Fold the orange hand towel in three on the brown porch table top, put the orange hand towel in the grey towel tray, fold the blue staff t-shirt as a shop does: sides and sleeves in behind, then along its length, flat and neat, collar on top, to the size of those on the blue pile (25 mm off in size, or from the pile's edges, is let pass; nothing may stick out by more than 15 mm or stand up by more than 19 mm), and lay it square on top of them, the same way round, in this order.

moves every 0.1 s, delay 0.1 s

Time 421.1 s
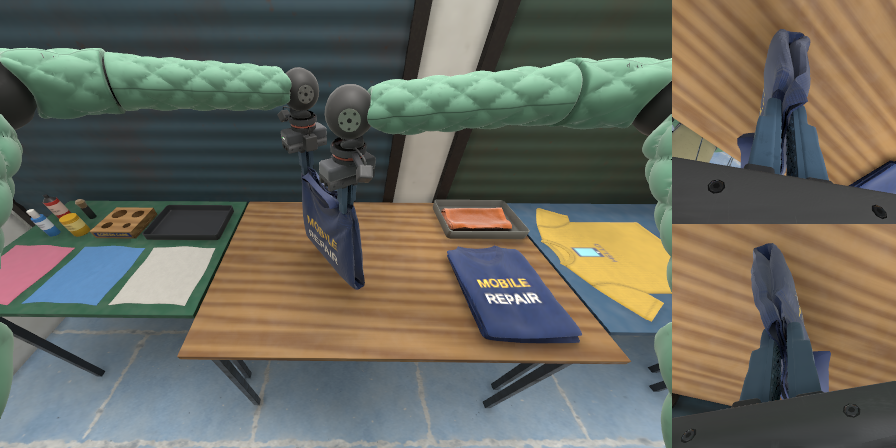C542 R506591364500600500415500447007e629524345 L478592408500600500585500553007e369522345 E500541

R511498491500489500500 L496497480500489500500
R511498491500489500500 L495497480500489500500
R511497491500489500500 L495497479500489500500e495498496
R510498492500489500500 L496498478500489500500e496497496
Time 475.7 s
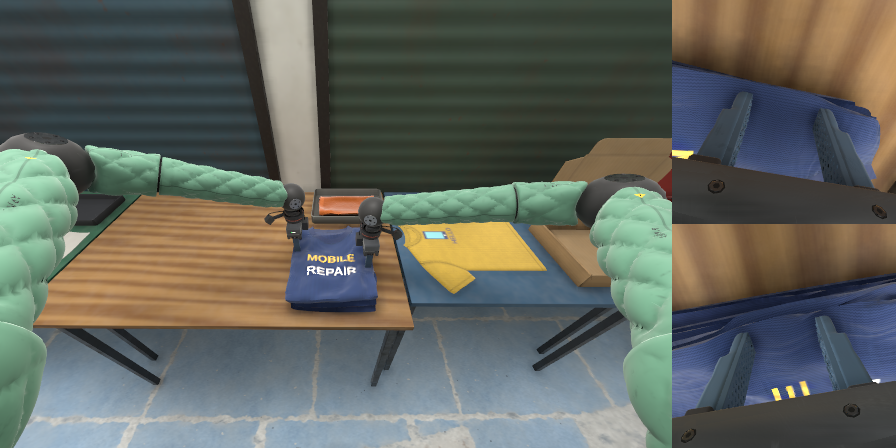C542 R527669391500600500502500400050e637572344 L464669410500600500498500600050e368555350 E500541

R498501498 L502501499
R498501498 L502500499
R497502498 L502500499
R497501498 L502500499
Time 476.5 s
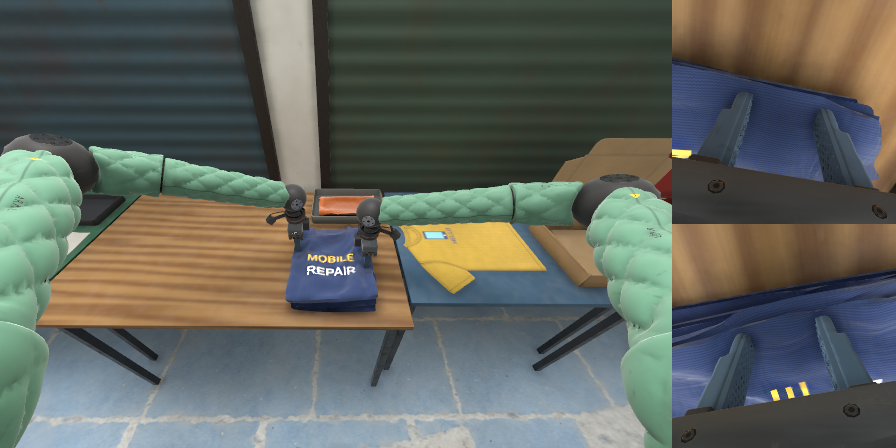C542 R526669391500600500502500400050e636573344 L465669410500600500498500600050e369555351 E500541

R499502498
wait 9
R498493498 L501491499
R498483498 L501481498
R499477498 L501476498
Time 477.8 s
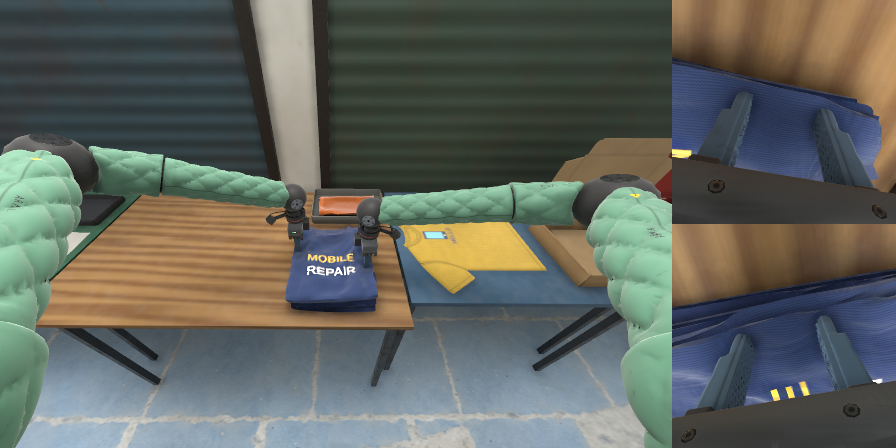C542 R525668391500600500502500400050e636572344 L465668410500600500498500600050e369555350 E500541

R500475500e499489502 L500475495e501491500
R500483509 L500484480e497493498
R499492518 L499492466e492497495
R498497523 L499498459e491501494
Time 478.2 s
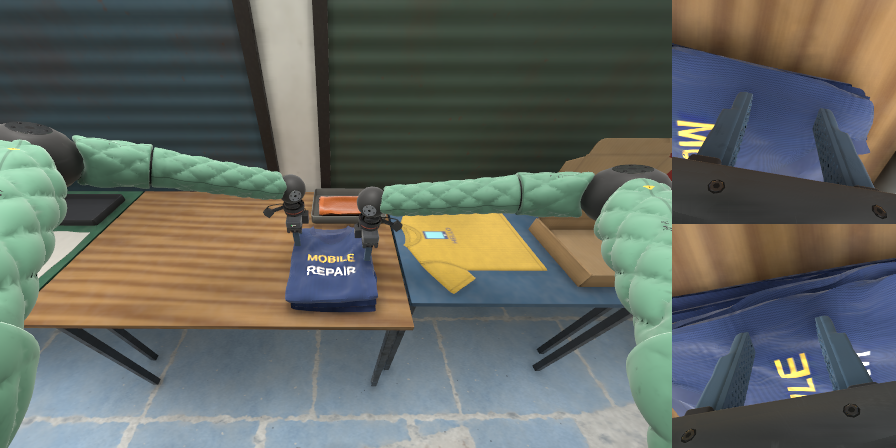C542 R525660393500600500502500400050e636567344 L465659406500600500498500600050e366549348 E500541

R498498523 L499499458e491501494
R499497522 L499498458
R500496523 L499496458
R500498522 L499498457
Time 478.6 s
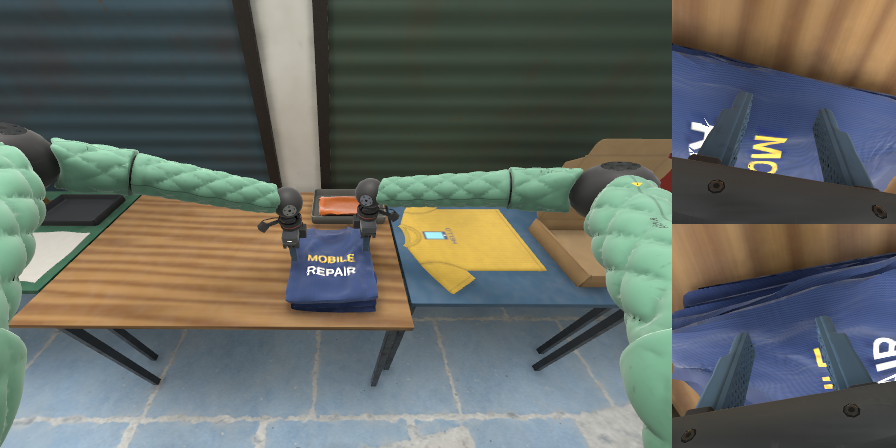C542 R525659403500600500502500400050e633567347 L465659388500600500498500600050e360548344 E500541

R499497522 L500497459e493501495
R499497523 L500498457e495499496
R499499521 L500499461
R500506512 L500507476
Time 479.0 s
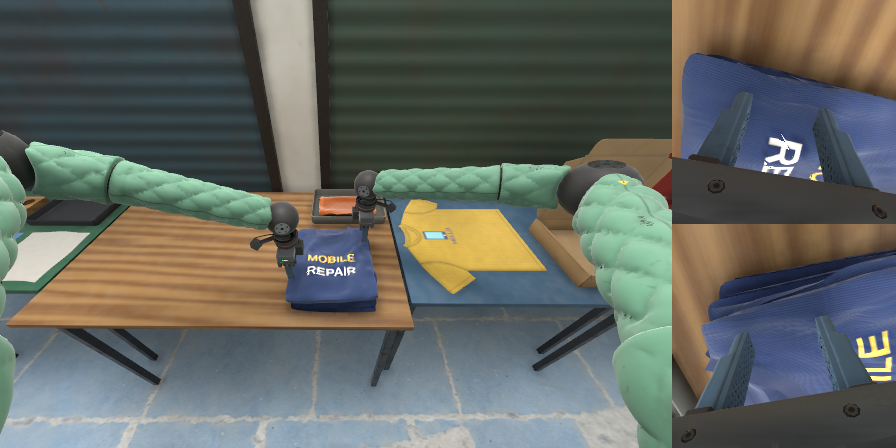C542 R524658414500600500502500400050e628568350 L464658370500600501498499600050e355547340 E500541

R501515503 L500515492
R501520500e490514504 L501519498
R500519499e490513504 L501518500
R500512499e492510503 L500513499
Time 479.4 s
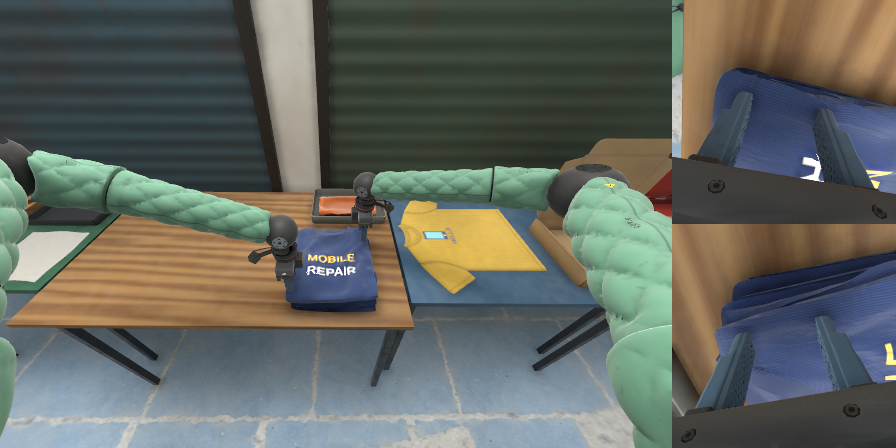C542 R524665418500600500502500400050e625572351 L464665364500600500498500600050e355552341 E500541

R501506498e493507503 L500506498
R501504498 L501504498
R500504499 L501504499
R501503499 L502502499
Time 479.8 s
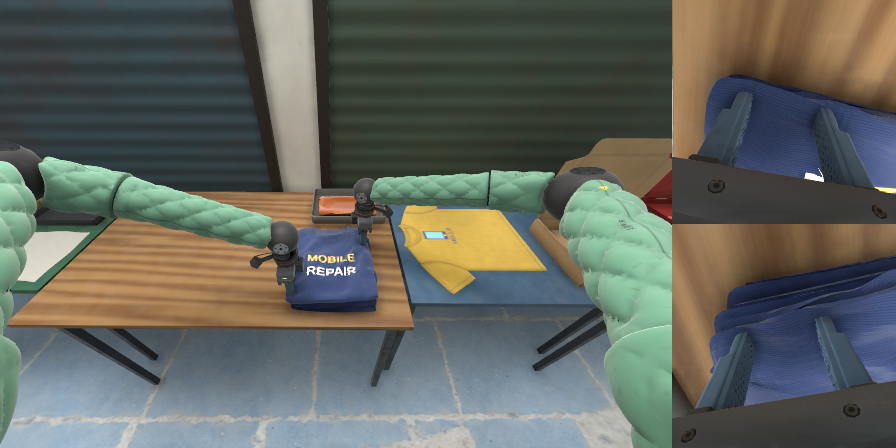C542 R524668417500600500502500400050e625572351 L464668364500600500498500600050e355553341 E500541

L504501499
L505501499
R502502499 L506501499
L506501499
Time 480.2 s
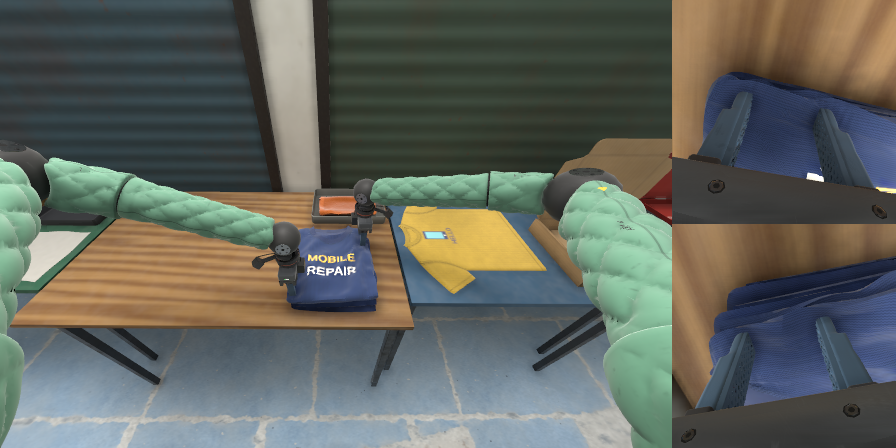C542 R525669418500600500502500400050e625573351 L466669364500600500498500600050e357554342 E500541

L505501499
R502502498
L502501500
R502503499
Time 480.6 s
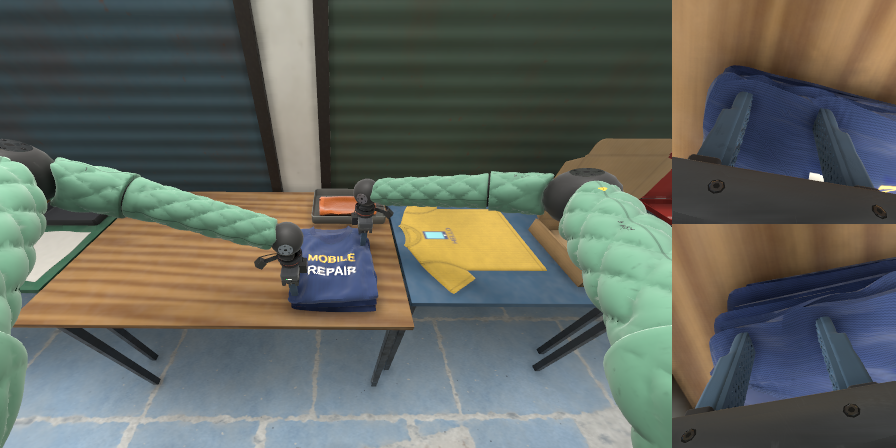C542 R525669418500600500502500400050e625573351 L467669364500600500498500600050e358554343 E500541

L502501499
hold
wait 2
R502493498 L502492499
R502483498 L502482499e500490500
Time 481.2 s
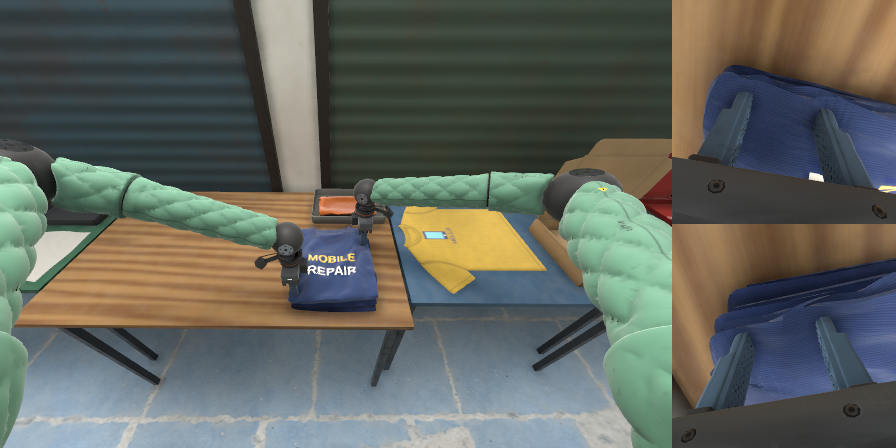C542 R525669418500600500502500400050e625573351 L467669364500600500498500600050e358555343 E500541

R501477499 L501476499
R500475496500500500503 L501475498500500500503
R497482481 L504484498
R495492466500500500507e504498498 L507493499500500500507
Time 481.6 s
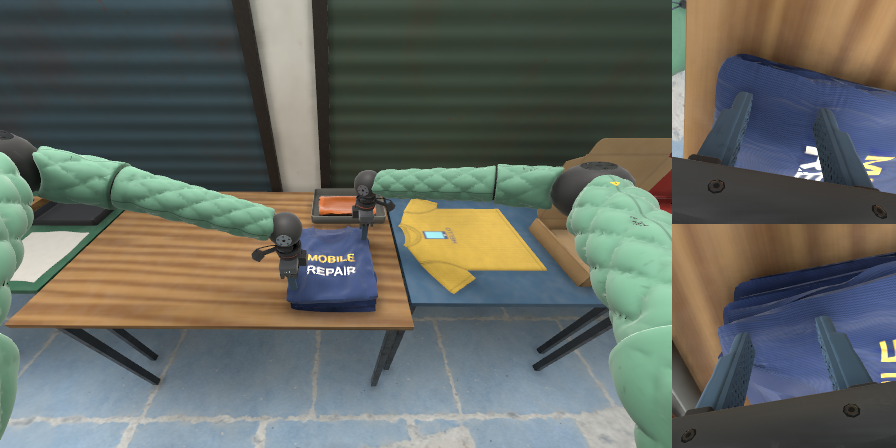C542 R524659414500600500502500400053e628568350 L468659364500600500498500600053e357549342 E500541

R494498460e505500497 L509497500
R493498460500500500503e504503497 L509498501500500500503
R493498460e504504497 L508498500
R493498460500500500503e503503498 L508498500500500500503
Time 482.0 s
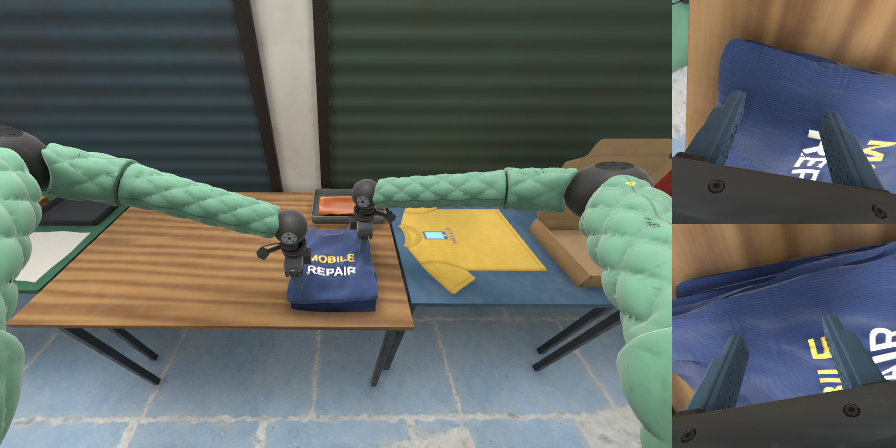C542 R522659399500600501502501400060e631568348 L471659364500600500498500600060e359549344 E500541

R493498459e503503498 L508498500
R493497460499500500504e503504498 L508498499501500500504
R493497459e501504499 L509498499
R493498460500500500503e499504500 L509498499500500500503
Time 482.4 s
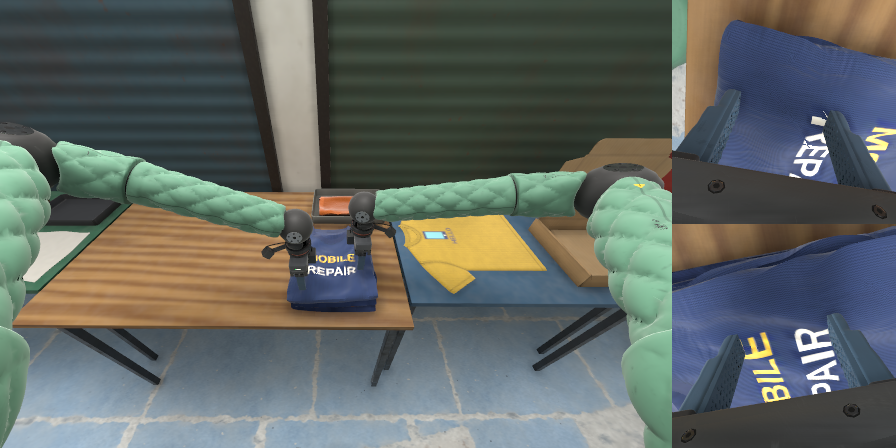C542 R518658379500600500502500400067e634568346 L475658365500600500498500600067e363549346 E500541

R493498461 L508497500
R494499463 L507499500
R496506477 L504507499
R498514492 L501514499
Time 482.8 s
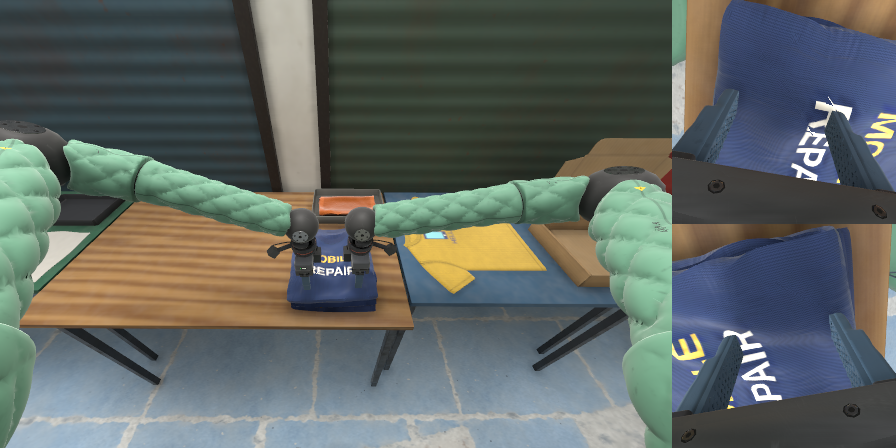C542 R515658366500600501502501400070e635569345 L478659365500600500498500600070e365549348 E500541

R499519498 L500518499
R500517500 L500517499e508510505
R501511499e496505502 L500511499e505507505
R501505499e498503501 L500505499
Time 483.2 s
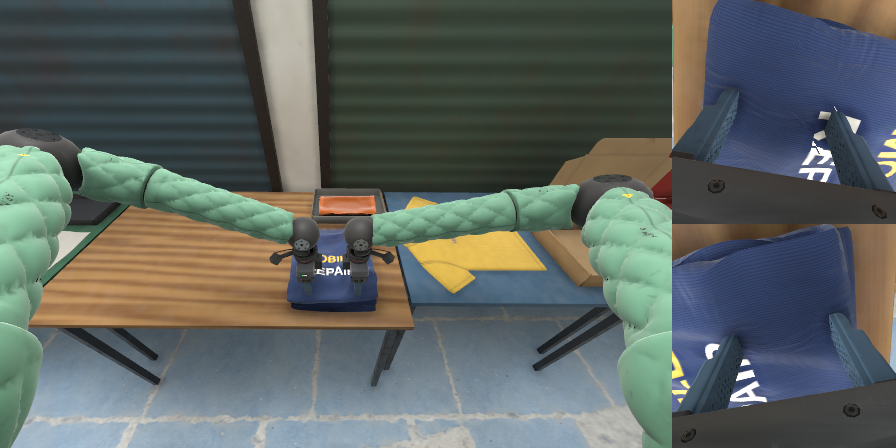C542 R515666365500600500502500400070e634573345 L478666365500600500498500600070e367552349 E500541

R500503499e497504501 L500503498
R500504498 L500504498
R500503499 L500504499
R500504500 L500504499
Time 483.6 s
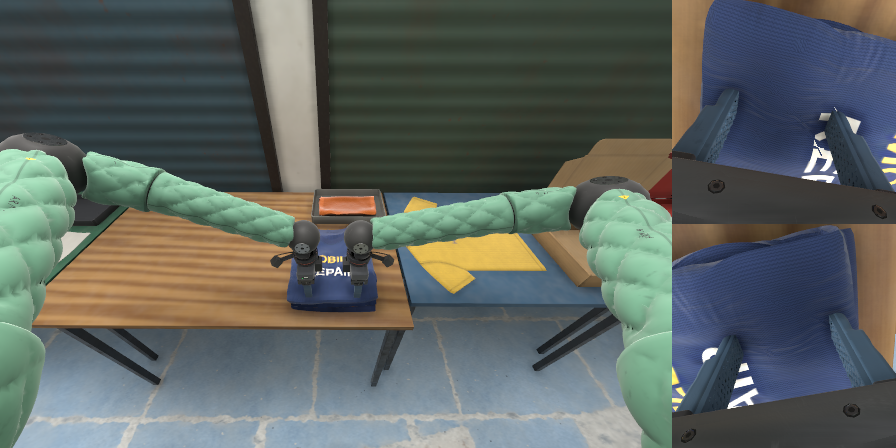C542 R515669365500600500502500400070e634575346 L478669365500600500498500600070e367555350 E500541

hold
hold
hold
hold
R500491499 L500491499
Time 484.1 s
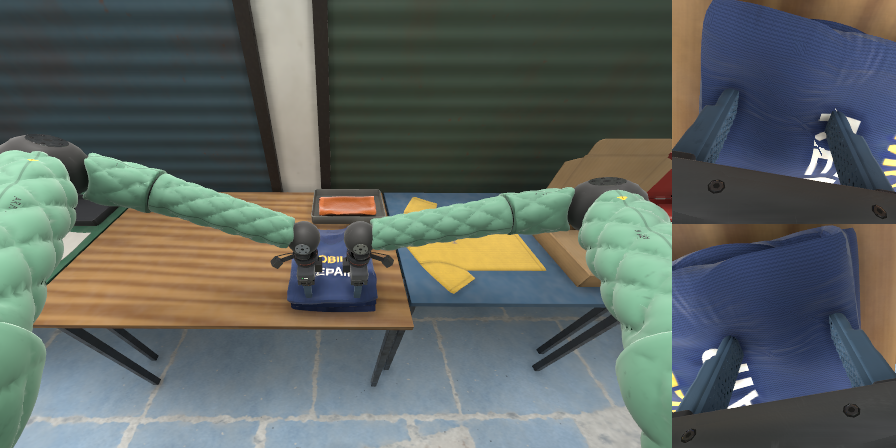C542 R515669365500600500502500400070e633575346 L478669365500600501498499600070e367555350 E500541

R500481499 L500481499
R500473499 L500474499
R502471499500500501507 L497472499500500500507
R513476504500500505500 L486476504500500496500e480489486
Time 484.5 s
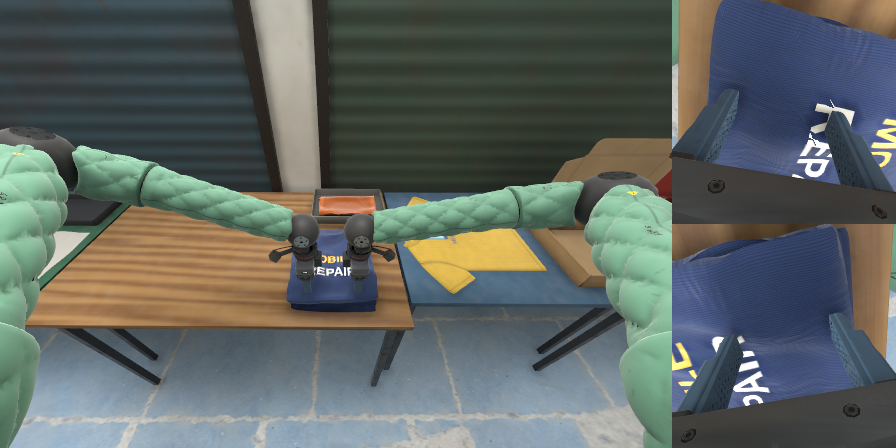C542 R516659365499600500502500400070e636570344 L477659365500600500498500600070e365550348 E500541

R526482510500500508514 L474482510500501491514
R532485512499501510500e538496470 L469485512500501489500
R531485512499501511506e537498468 L468485513500501489506
R532485513500501511500e535498467 L467485514500501489500
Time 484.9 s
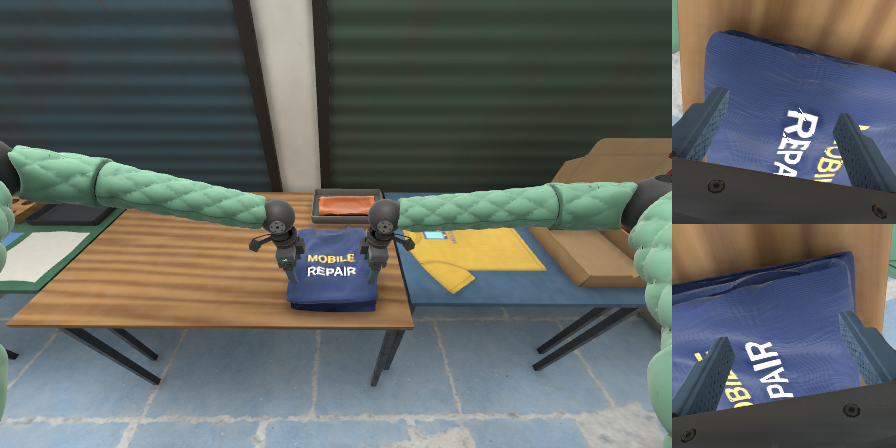C542 R526653370487599500501500400090e648567336 L467653370513599500499500600090e351548338 E500541

R533486514500501511505 L467486514500501490505
R533490513500501511500 L466490512500500490500
R536494513500501512505 L464495513500500488505e469511464
R536497513500500512500 L464496513501500488500e475512467
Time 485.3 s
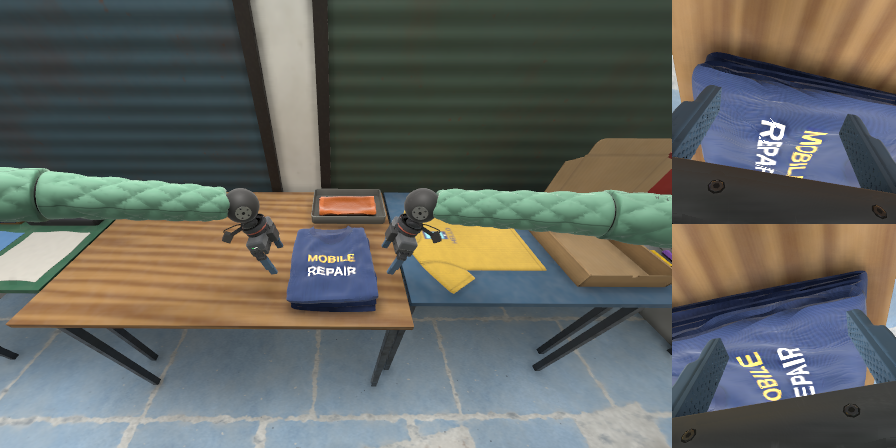C542 R543648377468595500500500400100e668567315 L449649377532595500500500600100e330552316 E500541

R536497514500500511505 L464496513501500488505e478511469
R536497513500500512500 L464497513500500488500
R537495514501500512505 L462496514500500488505
R537497513500500512500 L463497513500500488500
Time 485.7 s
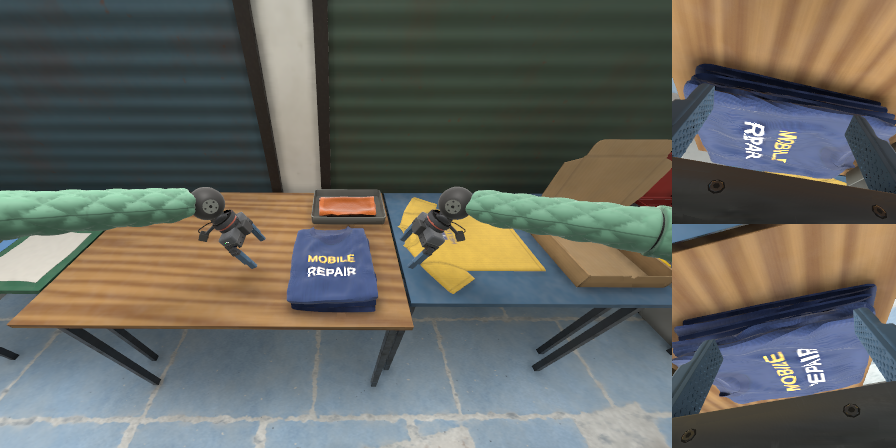C542 R557648383453589500500500400110e675569304 L435648383546589500500500600110e322556304 E500541

R534496512500500511500 L467496512500500489500
R521498507500500507500 L479497507500500493500
R506498502
L500499500
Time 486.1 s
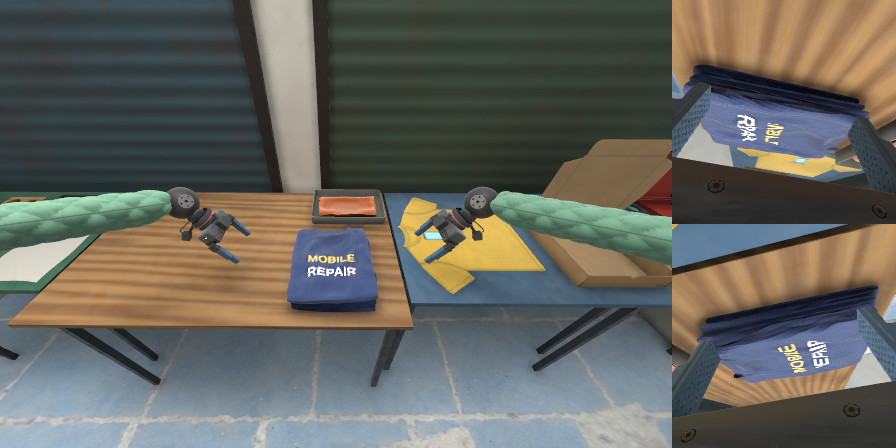C542 R569647387442582500500500400110e681571293 L424647388558582500500500600110e316561294 E500541

hold
hold
hold
L501498498
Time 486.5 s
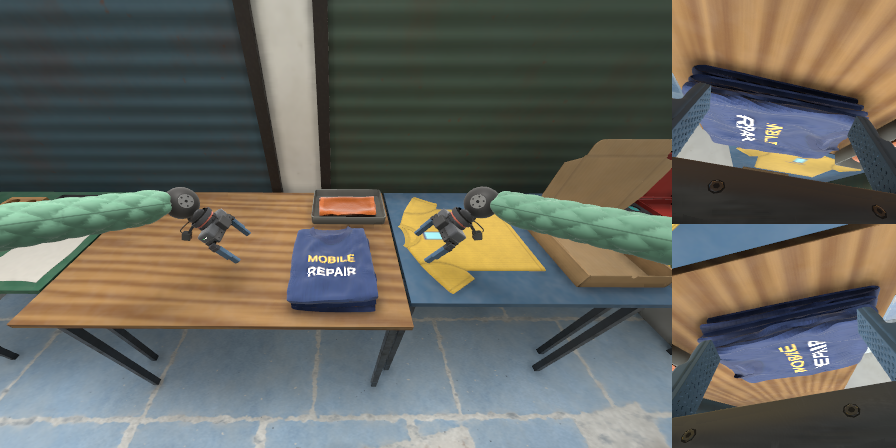C542 R569647387443582500500500400110e681571293 L424647387558582500500500600110e316561294 E500541

R500499497 L501498498
hold
hold
hold
R487500494500500495488 L512500496500500506488
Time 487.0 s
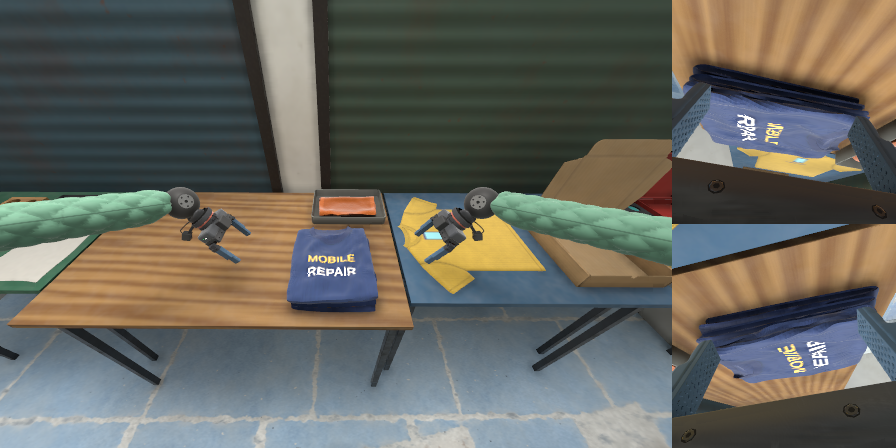C542 R569647387443582500500500400110e681571293 L424647387558582500500500600110e316560294 E500541

R474502488500500489475e487494527 L524502493500499511475e514489530
R470503486500499487500 L529502492500499512500
R471503487500499487466 L529503492500499513486
R471502486501499488500 L528503492500500513500
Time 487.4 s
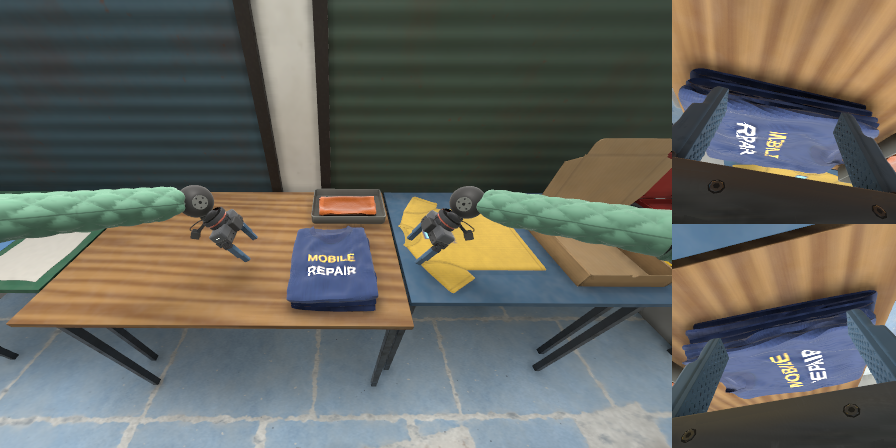C542 R559647383456590499501500400075e675568304 L434647385545589500499500600075e323554305 E500541

R470502485501499488488 L529502491500500513487e526488539
R470503485500500487500 L529502491500499513500e530489541
R470504486500500487490 L529504491500499513491e533489542
R471510487500499487500 L528510492500500513500e538492544
